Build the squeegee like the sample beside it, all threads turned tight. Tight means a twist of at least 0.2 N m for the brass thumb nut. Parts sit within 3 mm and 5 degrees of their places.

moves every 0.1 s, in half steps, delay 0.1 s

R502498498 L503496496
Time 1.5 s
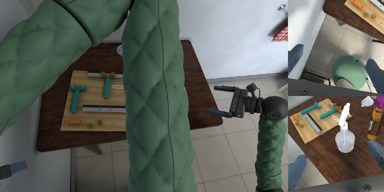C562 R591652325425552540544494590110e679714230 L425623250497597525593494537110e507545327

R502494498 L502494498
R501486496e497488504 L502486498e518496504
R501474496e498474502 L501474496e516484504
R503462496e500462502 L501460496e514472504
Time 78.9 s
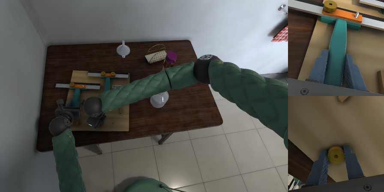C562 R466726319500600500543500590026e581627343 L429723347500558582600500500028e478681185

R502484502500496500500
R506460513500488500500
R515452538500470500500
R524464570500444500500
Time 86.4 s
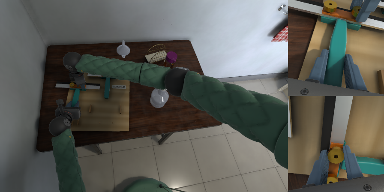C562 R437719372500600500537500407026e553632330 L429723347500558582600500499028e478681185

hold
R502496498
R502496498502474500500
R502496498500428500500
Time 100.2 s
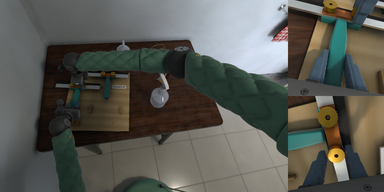C562 R436719372500600500477500597034e551616342 L429723347500558582600500500028e478681185

R502496498498388500500
R502496498498390500500
R500496498500390500500
R500494500500392500500
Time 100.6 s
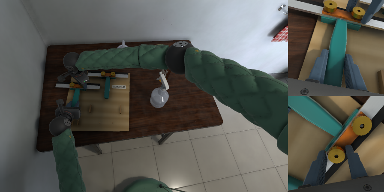C562 R436719372500600500413500549034e550612344 L429723347500558582600500500028e478681185

R502496498500390500500
R502496498500390500500
R502496498500390500500
R502496498500412500466
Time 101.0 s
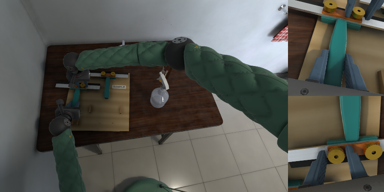C562 R436719372500600500405500469034e548609346 L429723347500558582600500500028e478681185

R502498498500454500500
hold
hold
R502496498500522500500e488520484
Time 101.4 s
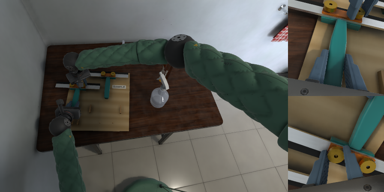C562 R436719372500600500418500442026e548608346 L429723347500558582600500500028e478681185

R502496498500564500500
R502496498500596500500
R502496498500608500500
R500496498500608500500
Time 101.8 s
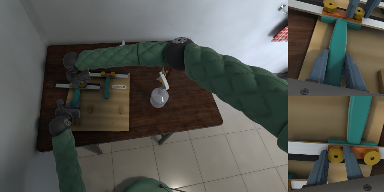C562 R436719372500600500401500489026e549611344 L429723347500558582600500500028e478681185

R502496498500612502500
R502496498500612502500
R502496498500608500500e489526478
R500496498500612500500
